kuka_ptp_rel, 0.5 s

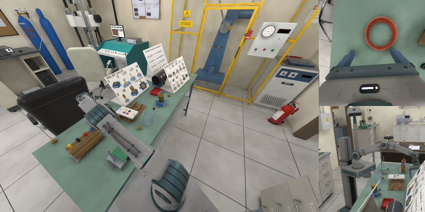R joints -22 66 -19 46 9 64 53, 767 148 879, 13 -14 -98, -68 -74 1, 107. Torso joints 509. Base. Camera -8 101 1528, 61 -44 -66, -59 -81 0

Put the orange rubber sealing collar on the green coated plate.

PTP_REL {A1 0.05, A2 0.38, A3 0.02, A4 -0.33, A5 -0.03, A6 0.03, A7 0.03}
GRIP(74.8)
